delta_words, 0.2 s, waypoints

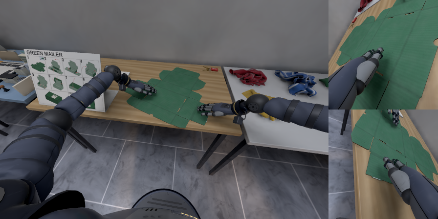R 265 516 369, 0 100 -1, -71 1 70, 30, tips 55 104 74, 26 143 97, 5 154 102, -17 145 98, -39 122 87. L -149 514 545, 0 100 -1, -91 0 -41, 30, tips 55 -104 74, 27 -144 97, 5 -154 102, -18 -145 98, -40 -122 87. Base. Head 8 49. Camera 1299, 0 75 66, 100 0 0

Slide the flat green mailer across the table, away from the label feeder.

R down 25 tipaway 1 open 1t501500499i500500500m500500500r500500500l499502497 L down 25 tipaway 0 close 1t500500500i500501500m500500500r499499500l499499498 B500500500 E499500
